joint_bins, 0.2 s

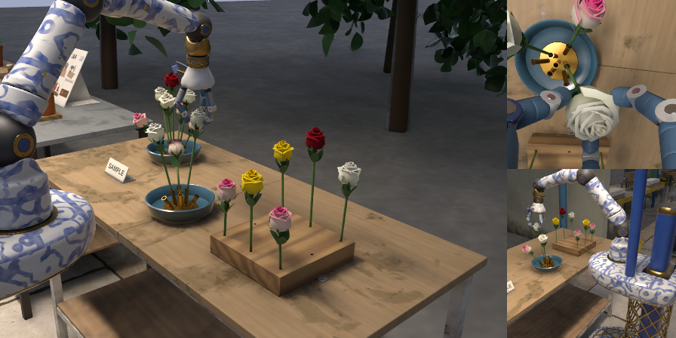R joints -20 34 -18 77 18 67 22, 601 106 222, 6 11 -99, 92 -39 1, 44, tips 0 -30 146, 25 14 147, -27 14 146. Torso joints 574. Base. Camera -237 -1074 611, 62 70 -35, 75 -66 2

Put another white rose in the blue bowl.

127 126 128 134 128 123 128 52 128 128 128 128 128 128 128 128 128 128 128 128 128
